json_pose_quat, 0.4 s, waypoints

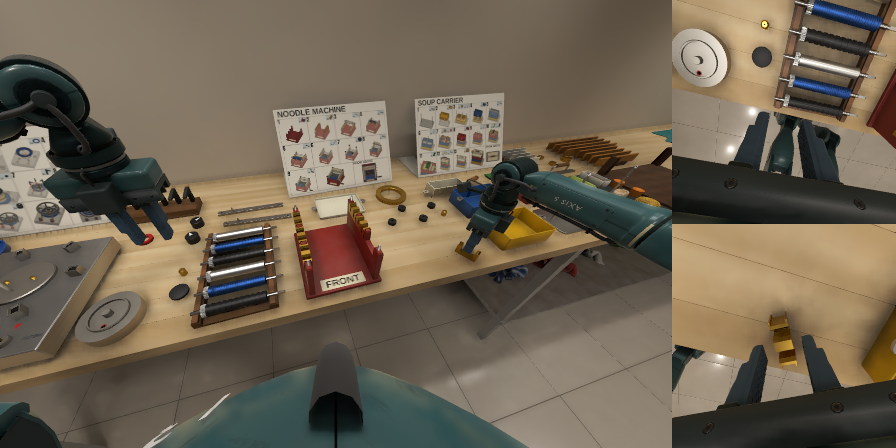R 523 -365 46, -1 0 -100, 69 -73 -1, 38. L 382 308 223, 0 0 -100, 27 -96 0, 32. Base. Head 0 42. Camera 113 0 487, 74 0 -67, 0 -100 0
{"right": {"position": [0.523, -0.365, 0.046], "rotation": [0.003, -0.929, -0.371, 0.002], "gripper": 0.038}, "left": {"position": [0.382, 0.308, 0.223], "rotation": [0.002, -0.990, -0.138, -0.001], "gripper": 0.032}, "base": [0.000, 0.000, 0.000], "head": [-0.001, 0.733]}

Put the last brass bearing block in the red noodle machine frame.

{"right": {"position": [0.523, -0.364, 0.018], "rotation": [0.002, -0.929, -0.371, 0.000]}}
